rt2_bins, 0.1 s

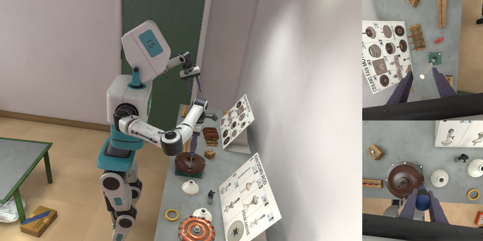R 408 -171 210, 0 0 -100, -15 -99 0, 29. L 423 353 320, 39 11 -91, -92 2 -39, 55. Base. Camera 268 -1362 1024, 4 88 -48, 99 1 11

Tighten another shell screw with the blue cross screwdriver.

0 128 128 127 128 127 123 255 128 128 128 128 128 128 146 128 128 128
